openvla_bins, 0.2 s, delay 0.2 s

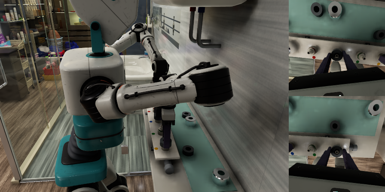R 91 188 878, 1 91 42, -2 42 -91, 48. L 73 97 1077, 0 91 41, 32 39 -86, 48. Base. Camera 614, -1 -91 -41

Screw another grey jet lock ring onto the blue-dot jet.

128 128 128 127 162 143 76 128 128 128 128 162 144 76 128 128 128
